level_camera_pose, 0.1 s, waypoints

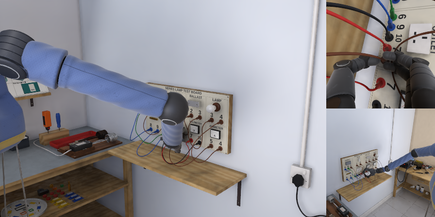R 91 650 1877, 21 35 91, 12 -94 33, 6, tips 0 -13 158, 15 14 159, -15 17 159. Base. Camera 1577, 0 24 97, 100 1 0
R523663719521535591512406533006t500500500i500500500m500500500 B500500500

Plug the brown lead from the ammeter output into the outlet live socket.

R523663719532529590510404527016t500493501i500505502
